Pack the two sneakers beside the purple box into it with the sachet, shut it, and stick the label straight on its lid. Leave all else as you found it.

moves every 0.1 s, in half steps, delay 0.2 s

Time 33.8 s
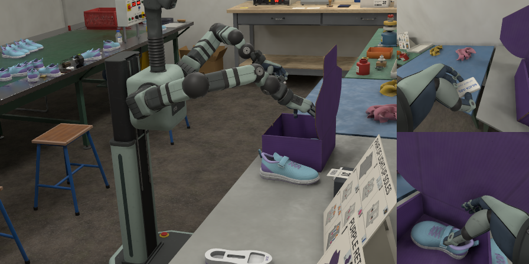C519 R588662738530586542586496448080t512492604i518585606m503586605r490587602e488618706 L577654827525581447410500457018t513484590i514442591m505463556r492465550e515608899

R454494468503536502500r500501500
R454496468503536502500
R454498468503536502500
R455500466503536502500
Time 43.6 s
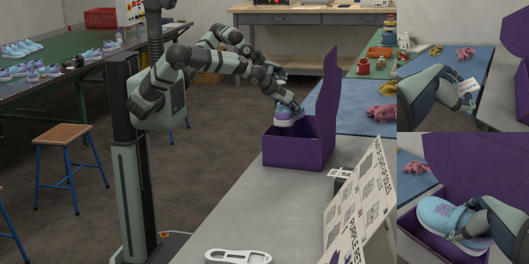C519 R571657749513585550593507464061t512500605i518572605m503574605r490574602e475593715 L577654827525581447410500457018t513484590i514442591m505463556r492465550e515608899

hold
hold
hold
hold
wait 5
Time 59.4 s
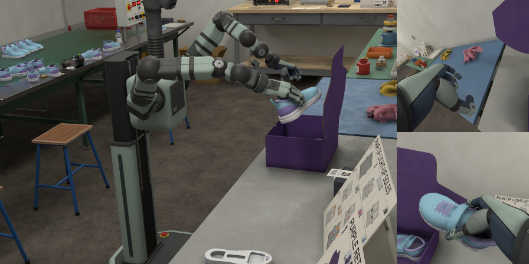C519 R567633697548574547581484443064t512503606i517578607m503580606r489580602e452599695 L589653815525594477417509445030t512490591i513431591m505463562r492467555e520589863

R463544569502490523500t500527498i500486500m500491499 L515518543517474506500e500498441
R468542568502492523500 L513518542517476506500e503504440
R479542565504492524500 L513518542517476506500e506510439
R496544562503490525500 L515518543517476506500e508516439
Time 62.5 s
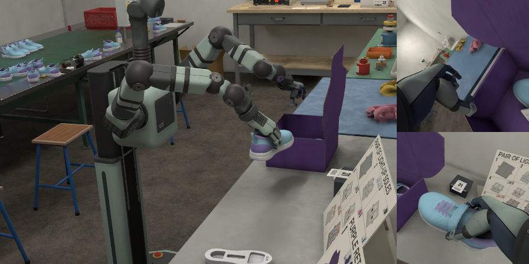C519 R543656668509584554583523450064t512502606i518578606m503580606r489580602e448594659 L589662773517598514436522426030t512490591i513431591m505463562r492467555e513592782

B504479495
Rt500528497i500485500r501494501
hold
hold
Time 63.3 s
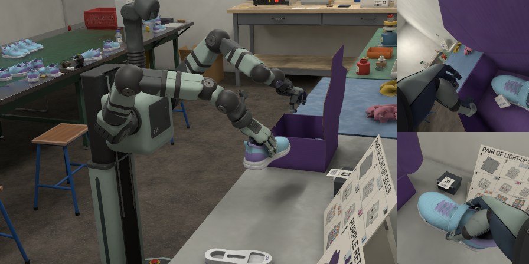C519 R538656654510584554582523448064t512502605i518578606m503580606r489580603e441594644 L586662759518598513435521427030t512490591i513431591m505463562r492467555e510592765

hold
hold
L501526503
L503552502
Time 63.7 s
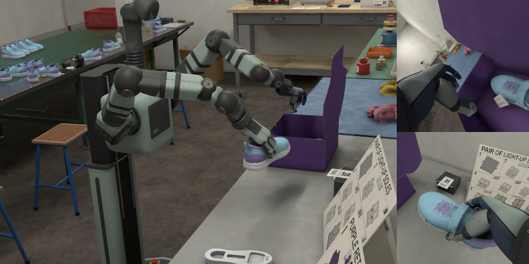C519 R538656654510584554582523448064t511502605i518578606m503580606r489580603e441594643 L586662758518598513435522427030t512490591i513431591m505463562r492467555e510592764

L505564503
L505562503
L502562504
L502562504
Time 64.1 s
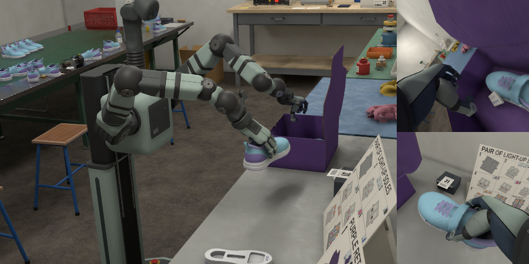C519 R538656654510584554582523448064t511502605i518578606m503580606r489580603e441594643 L587672758517598513435522427030t512490591i513431591m505463562r492467555e513596764

L502562504
L503558502
L503536502
L501512503
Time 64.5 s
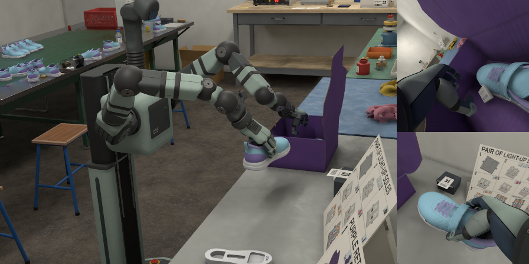C519 R538656654510584554582523448064t511502605i518578606m503580606r489580603e441594643 L588686759517598513435522427030t512490591i513431591m505463562r492467555e518603762

Rt502528498i499485500
L496498502
hold
hold
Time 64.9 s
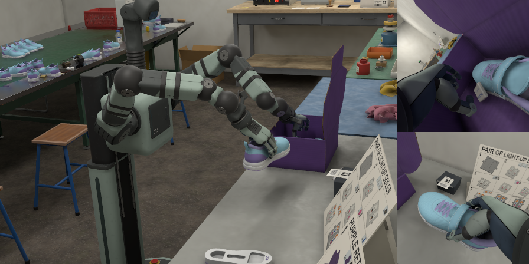C519 R538656654510584554582523448064t512502605i517578606m503580606r489580603e441594643 L588689759518598513435522427030t512490591i513431591m505463562r492467555e520606761

L500516500t500501500i500499500
Rt501530497i500483500m501489500 L500532500
L502538501t500501500
L503532499
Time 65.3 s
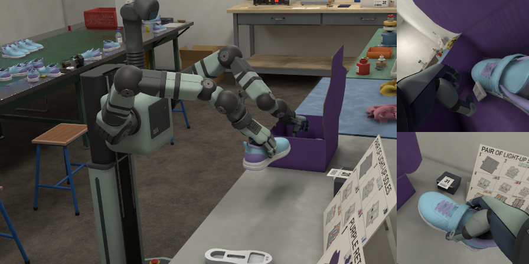C519 R538656654510584554582523448064t512502605i517578606m503580606r489580603e441594643 L588692759517598513435522427030t513490591i513431591m505463562r492467555e521607761

L503528499
L502524501
L502520501
L500516500
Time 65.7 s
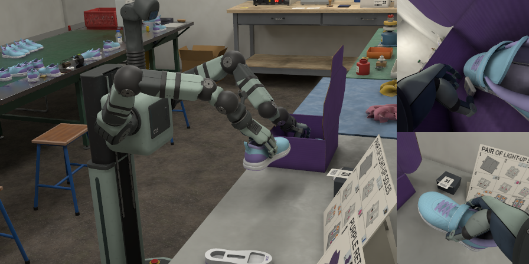C519 R538656654510584554582523448064t512502605i517578606m504580606r489580603e441594643 L589699758517598513435522427031t513491591i513431591m505463562r492467555e523612759

L499510502
hold
hold
Lt500499499i500502500
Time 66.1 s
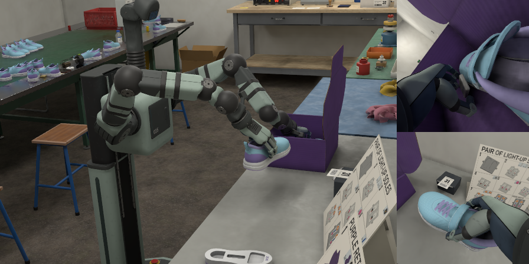C519 R538656654510584554582523448064t512502605i517578606m504580606r489580603e441594643 L590702758518598513435522427031t513491591i513431591m505463562r492467555e524614758

Lt501496499i501505500
Lt501495500
Lt501495500i501505500
Lt500496500i500505500
Li500505501
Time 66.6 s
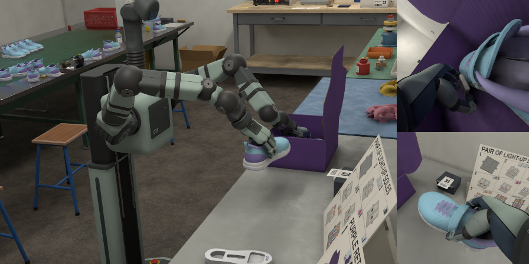C519 R538656654510584554582523448064t512502605i517578606m504580606r489580603e441594643 L590702758518598513435522427025t513487591i514435591m505463562r492467555e524615758

Lt500498500i500505501
Lt500502500i500501500
Lt500499499i500502498m500500499r500500499
Lt500497499i501503498m500500497r500500497
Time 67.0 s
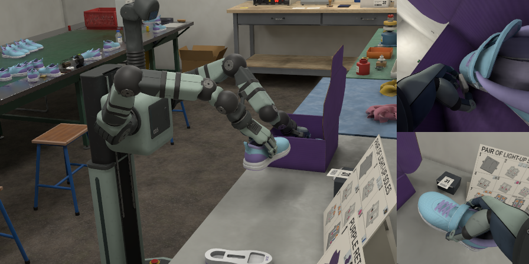C519 R538656654510584554582523448064t512502605i517578606m504580606r489580603e441594643 L590702758518598513435522427020t513484591i514440592m505463562r492467555e524615758

hold
Lt501495499i501505499m500500497r500500498
Lm500500497r500500498
Li500506499r500500498
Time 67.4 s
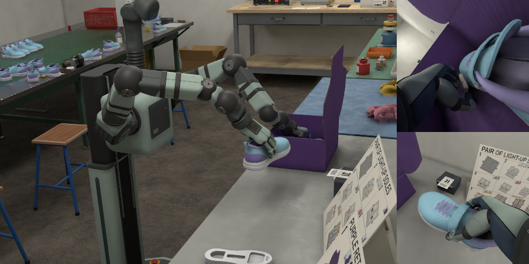C519 R538656654510584554582523448064t512502605i517578606m504580606r489580603e441594643 L590702758518598513435522427019t513483590i514440591m505463559r492466553e524615758

Lt500496500m500500497r500500498
L497496501i501506498r500500498
L496492502
L495484504m500500498r500499498
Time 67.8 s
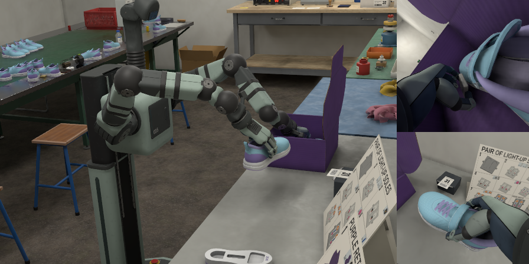C519 R538656654510584554582523448064t512502605i517578606m504580606r489580603e441594643 L590702758518598513435522427018t514482590i514441592m505463556r492466550e524615758

L491468506
L490450505
L487426506500498500500m500499499r499499499
L488406507
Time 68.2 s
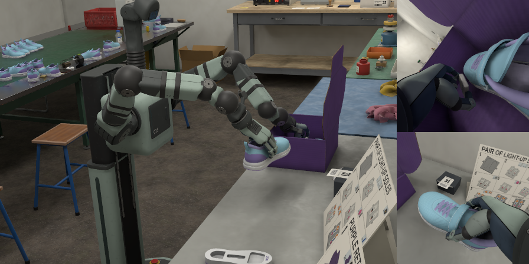C519 R538656654510584554582523448064t512502605i517578606m504580606r489580603e441594643 L589697758518598513435522427017t514482591i514441592m505463554r492466548e523612759

L488398507
L488398507
L490402505
Ri501484500m499489500 L490408505
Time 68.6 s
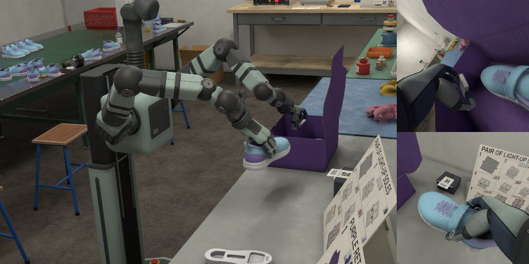C519 R538656654510584554582523448064t512502605i517578606m504580606r489580603e441594643 L587678759518598513435522427018t514482591i514441592m505462553r491465547e517600763

L492432505e467472496
L495456504e475482491
L496478502
hold
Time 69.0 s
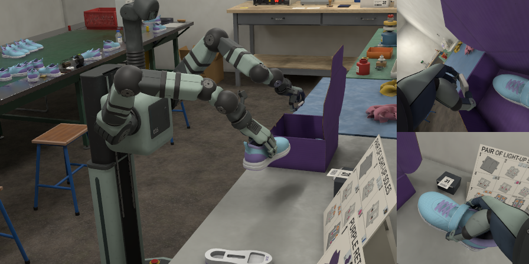C519 R538656654510584554582523448064t512502605i518578606m503580606r489580603e441594643 L585661760517598513435522427018t514482591i514441592m505462553r491465547e509591765

hold
B500501500
B499507502
B497518505
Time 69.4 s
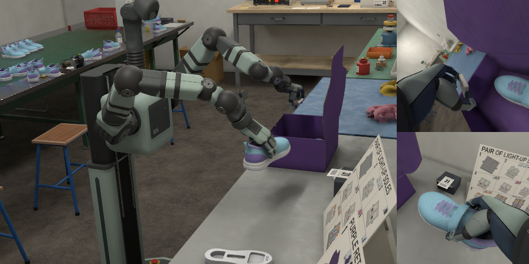C519 R538656654510584554582523448064t512502605i518578606m503580606r489580603e441594643 L585659760517598513435522427018t514482591i514441592m505462553r491465547e507590764

B494531508
B492543512
B490552514
B488559516
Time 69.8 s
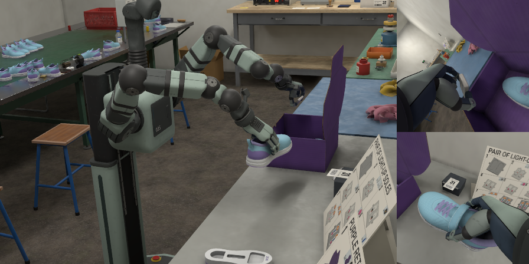C519 R542656664510583554583524449064t512502605i518578606m503580606r489580603e445594651 L587659771517597514437522426018t514482591i514441592m505462553r491465547e509590772

B488562517
B488563517
B488560516
B489553515
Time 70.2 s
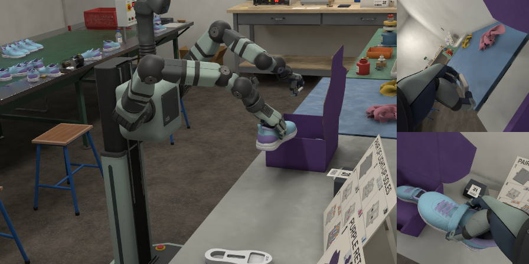C519 R552656696507584554585523453064t512502605i518578606m503580606r489580603e455594675 L592659805517598514440522423018t514482591i514441592m505462553r491465547e513589800

B492545513
B494535510
B496522506
B498509502
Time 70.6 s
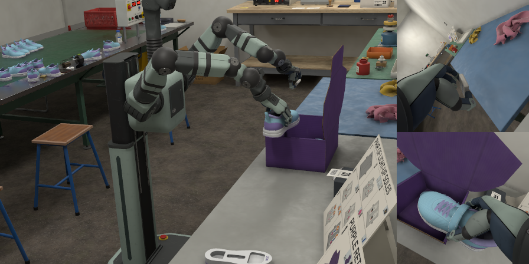C519 R560655723505584554587523457064t512502605i518578606m503580606r489580603e464594700 L595659834516598515443521420018t514482591i514441592m505462553r491465547e517590827

L495496492501500498500
hold
L497498501t499497499r500499499
hold
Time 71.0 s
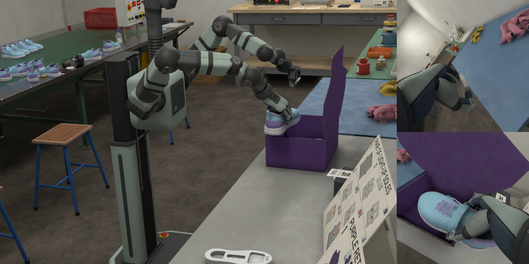C519 R561656726504584555587523457064t512502605i518578606m503580606r489580603e466594706 L596659837516597515444522420018t514482591i514441592m505462553r491465547e518590833

hold
hold
L497498501
hold
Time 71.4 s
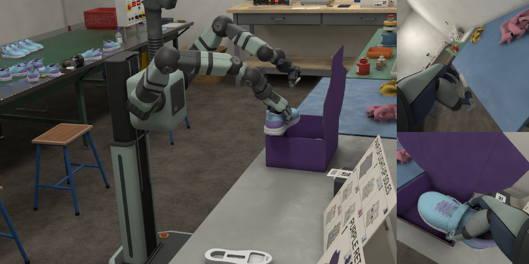C519 R561656727504584555587523458064t512502605i518578606m503580606r489580603e466594705 L596659838516598515444522420018t514482591i514441592m505462553r491464546e518590833

hold
R513500532498498499500
R529504562497496498500
R538506577497496498500
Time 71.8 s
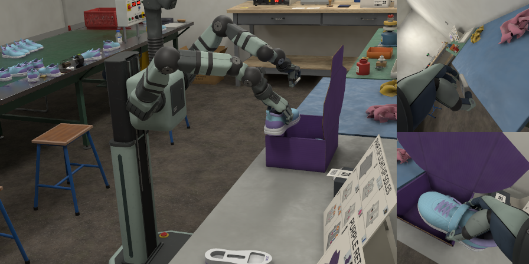C519 R561656727504584555587523457064t512502605i518578606m503580606r489580603e466594706 L596659838516597515444522420018t514482591i514441592m505462553r491464546e518590833

R540504575497496498500
R536504573497496498500
R532504568497496498500t500530497m501489500
R518502542
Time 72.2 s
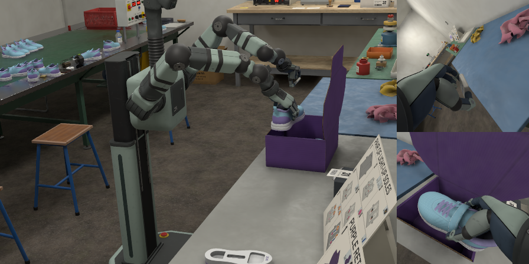C519 R569657743503585553589521460064t512502605i518578606m503580606r489580603e474593713 L596659838516597515444522420018t514482591i514441592m505462553r491464546e518590833

R505498515
hold
hold
hold
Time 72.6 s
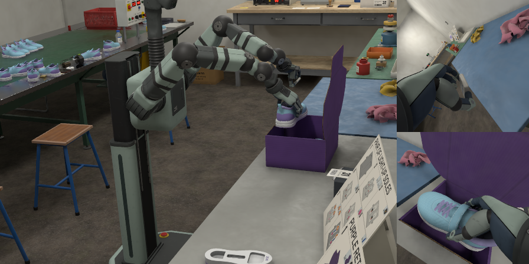C519 R573658750503586552590520461064t511502605i518578606m504580607r489580603e480594719 L596659838516597515444522420018t514482591i514441592m505462553r491464546e517590833

hold
R498498499
Rt502530497m500489499
R497498498
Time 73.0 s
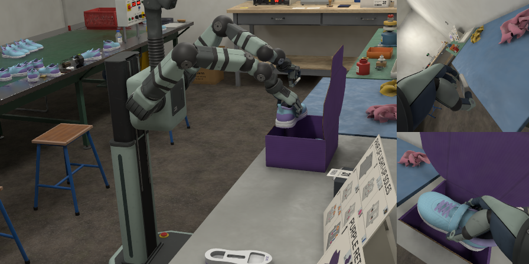C519 R573658750503586552590520461064t511502605i518578606m504580607r489580603e480594719 L596659838516597515444522420018t514482591i514441592m505462553r491464546e517589833

hold
hold
R498504499500494500500
R499516494500490500500
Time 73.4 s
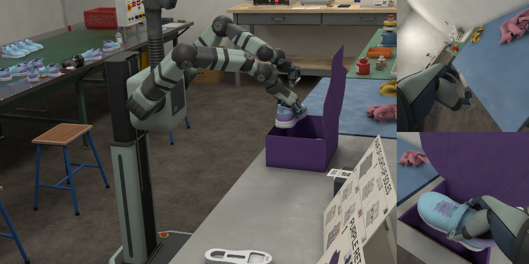C519 R573658749503586552590520461064t512502605i518578606m504580606r489580603e480594719 L596659838516597515444522420018t514482591i514441592m505462553r491464546e517590833

R499538494500492500500
R500554496500496500500
R498570499500498500500
R497574501
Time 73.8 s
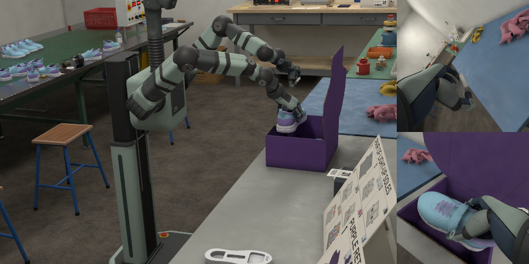C519 R573664748500586552592521466064t512502605i518578606m504580606r489580603e481596717 L596659838516597515444522420018t514482591i514441592m505462553r491464546e517590833

R497576501
R498574499
R497570501
R497562501t503530497i499483500
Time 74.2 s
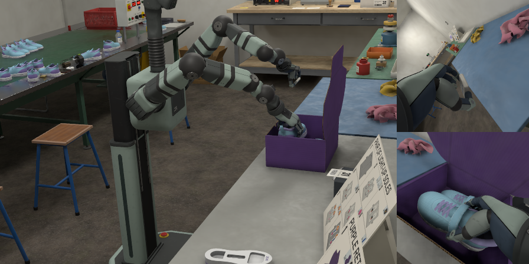C519 R573680748500586552592521466064t512502605i518578606m504580606r489580603e486602715 L596659838516597515444522420018t514482591i514441592m505462553r491464546e517589833

R499546502
R500528500
R497516501
R497508501t501523499i500488501m500492500r500497500
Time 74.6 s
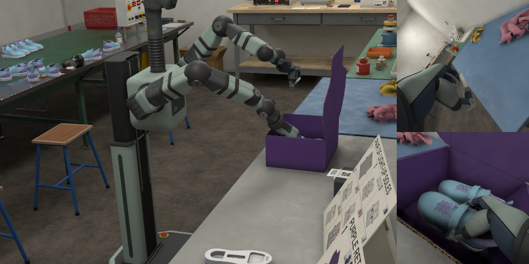C519 R573692748500585552592521466064t513502605i517577606m504580606r489580603e490609714 L596659838516597515444522420018t514482591i514441592m505462553r491464546e517589833

R497508501t500508500i500496500m500497500r500499500
Rt499500500i500501500m500501500r500501500
Rt499500500
R496504502t499500500m500501500r500502500
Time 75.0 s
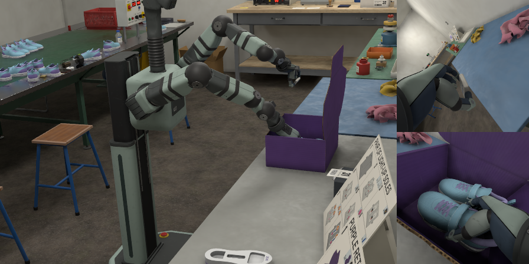C519 R573694748500585552592520466066t514501605i517578606m504580606r489580603e491610714 L595659838516597515444522420018t514482591i514441592m505462553r491464546e517589833

Ri500501500m500501500
Rt499498500i500503500m500503500r500503500
Rt499493499i500504500m500508500r500506500
Rt500491498i500507498m500508499r500506500
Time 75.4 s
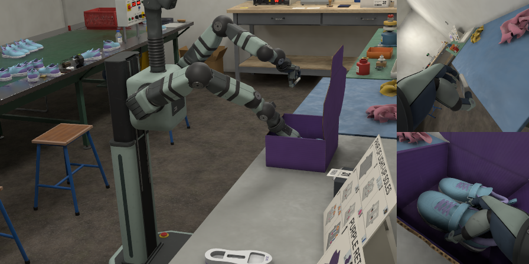C519 R573694748500585552592520466069t513499605i518580606m504582606r489582603e491611714 L596659838516597515444522420018t514482591i514441592m505462553r491464546e518590833

Rm500505499r500505499
Rt500496499i500504499
hold
Rr500501500
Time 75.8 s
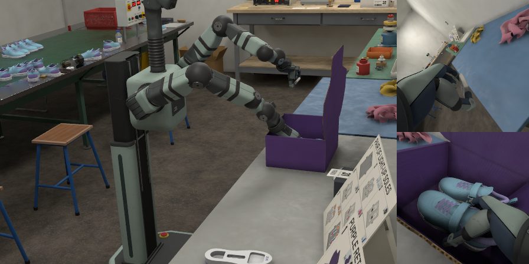C519 R573695748500585552592521466081t513491603i518587604m504589606r489589602e491611714 L596659838516597515444522420018t514482591i514441592m505462553r491464546e517590833

Rm499501499
hold
hold
Rm500501500
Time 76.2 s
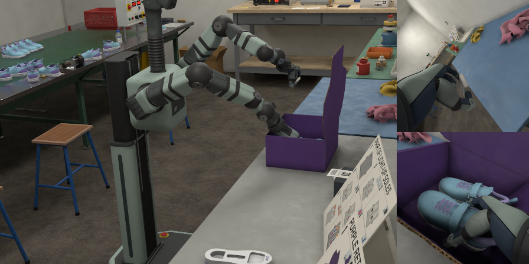C519 R573695748500585552592521466081t512490603i518589604m503590605r489590602e491611714 L596659838516597515444522420018t514482591i514441592m505462553r491464546e517589833

hold
hold
hold
hold
hold
Rm501500500
hold
hold
Rm500499500
hold
hold
hold
Li501507497
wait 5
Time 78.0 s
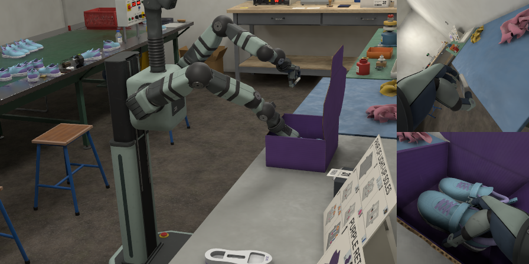C519 R573694748500585552592521466081t512490603i518589604m504589605r489590602e491611714 L596659838516597515444522420018t514482591i514441592m505462553r491464546e517590833

R497494498 L497498491497504501500
R496486495 L496498476496510500500
R493476488 L496496455491518499500
R493466486 L495496437486524500500
R494452484m500501500 L494496427483530501500
R494438487 L496496424483532501500
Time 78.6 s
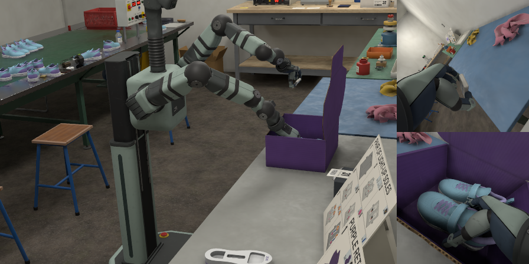C519 R573692747500585552592521466081t512490603i518589604m504589605r489590602e490609713 L596659832517598511438519424018t514482591i514441592m505462553r491464546e516588834

R495422490 L496496424483532501500
R495412492 L496496424483530501500
R495408492 L496496424483530501500
R494414494 L498496430484528499500
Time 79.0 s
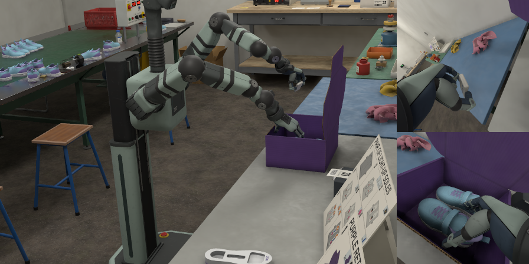C519 R572680744500585552592520466081t512490603i518589604m504590605r489590602e484603713 L595659816517598495423510437018t514482591i514441592m505462553r491464546e515586836

R497434498 L497498448488522500500
R498458499 L497498467493514500500
R498482499
L498500496
